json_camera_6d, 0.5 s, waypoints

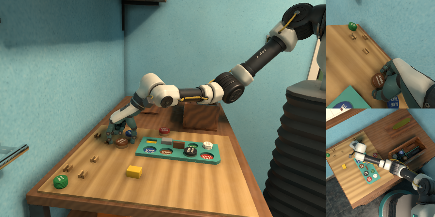R -147 113 780, -4 94 32, -99 0 -12, 39, tips 15 10 124, 15 84 126, 6 44 74, -10 40 66, -21 39 59. Base. Camera 395, 5 -95 -32
{"arm": {"position": [-0.147, 0.113, 0.780], "rotation": [0.117, 0.328, -0.937, -0.992, -0.003, -0.125], "gripper": 0.039, "thumb": [0.015, 0.010, 0.124], "index": [0.015, 0.084, 0.126], "middle": [0.006, 0.044, 0.074], "ring": [-0.010, 0.040, 0.066], "little": [-0.021, 0.039, 0.059]}, "base": [0.000, 0.000, 0.000]}

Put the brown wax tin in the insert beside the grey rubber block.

{"arm": {"position": [-0.147, 0.113, 0.780], "rotation": [0.117, 0.328, -0.938, -0.992, -0.002, -0.125], "gripper": 0.032, "thumb": [0.015, 0.015, 0.124], "index": [0.015, 0.080, 0.126], "middle": [0.007, 0.044, 0.075], "ring": [-0.010, 0.040, 0.066], "little": [-0.021, 0.039, 0.059]}, "base": [0.000, 0.000, 0.001]}
